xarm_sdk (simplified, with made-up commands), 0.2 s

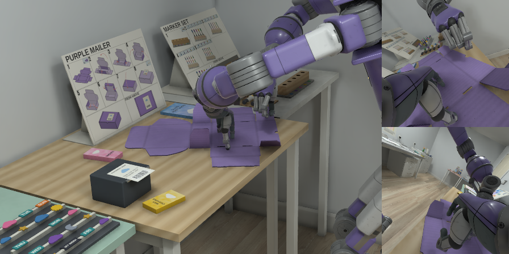R 336 -43 848, -6 24 -97, 13 96 23, 21, tips 17 22 106, 17 72 107, 6 43 74, -10 40 66. L 447 28 796, -13 0 -99, -3 100 1, 48, tips 17 -4 123, 15 -89 124, 6 -44 74, -10 -40 66. Base. Camera 42 1823 1548, 26 -90 -36, -96 -26 -5
right.set_servo_cartesian([336.5, -43.4, 848.1, 166.7, -5.2, 173.4])
right.set_gripper_position(185)
right.move_thumb(16.9, 21.6, 106.2)
right.move_index(16.7, 71.7, 107.4)
right.move_middle(6.1, 43.3, 74.3)
right.move_ring(-9.8, 40.4, 65.9)
left.set_servo_cartesian([446.7, 27.6, 795.7, 179.6, -7.6, -178.2])
left.set_gripper_position(426)
left.move_thumb(16.7, -3.6, 123.4)
left.move_index(15.0, -89.5, 124.0)
left.move_middle(6.2, -43.8, 74.5)
left.move_ring(-10.0, -40.1, 66.1)
base.move(0.0, 0.0, 0.0)

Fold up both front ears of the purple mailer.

right.set_servo_cartesian([324.8, -52.5, 861.4, 165.9, -11.3, 178.0])
right.set_gripper_position(183)
right.move_thumb(16.9, 21.4, 106.1)
right.move_index(16.4, 71.6, 107.3)
right.move_middle(6.1, 43.2, 74.0)
right.move_ring(-9.8, 40.4, 66.2)
left.set_servo_cartesian([445.0, 28.7, 782.8, 179.7, -7.9, -178.4])
left.set_gripper_position(402)
left.move_thumb(12.6, -7.2, 123.0)
left.move_index(14.2, -90.3, 124.1)
left.move_middle(6.2, -43.3, 74.3)
left.move_ring(-10.2, -40.2, 66.2)
base.move(0.2, -0.1, 0.0)
